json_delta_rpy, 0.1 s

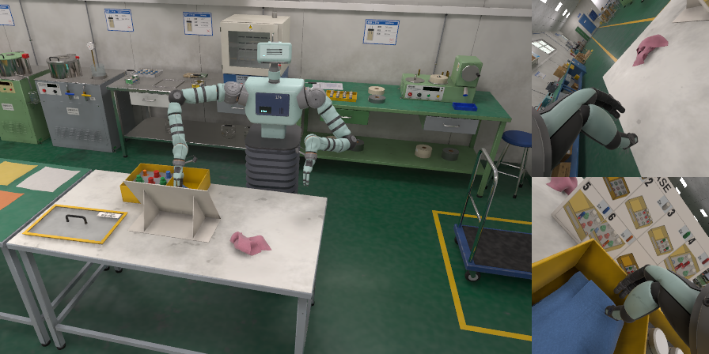R 428 -450 96, 0 0 -100, 100 -3 0, 24, tips 13 21 105, 17 57 105, 3 58 105. L 394 219 172, 0 0 -100, -100 3 0, 40, tips 12 -13 104, 18 -66 105, 3 -66 105. Base. Camera 2192 256 1232, -86 -12 -50, -14 99 1

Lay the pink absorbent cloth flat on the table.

{"right": {"position": {"x": -0.8, "y": 0.8, "z": 6.3}, "index": {"index_x": 0.0, "index_y": 0.9, "index_z": 0.0}, "middle": {"middle_x": 0.4, "middle_y": 0.9, "middle_z": -0.3}}}
